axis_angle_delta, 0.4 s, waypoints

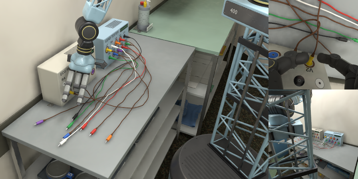R 747 -306 79, 18 -1 -98, 57 81 10, 16, tips 0 -21 157, 30 119 162, 0 18 160, -30 121 160. Base. Camera 1052 678 790, -42 -70 -57, -87 49 4

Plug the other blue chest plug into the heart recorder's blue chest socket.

position: 5.4 7.7 -0.3; rotation: -0.02 0.04 1.00 26.9; gripper: 1.6; thumb: 0.0 0.0 0.0; index: 0.0 0.5 -0.4; middle: 0.0 0.0 0.0; ring: 0.0 0.5 -0.4
base: 0.0 0.0 0.0
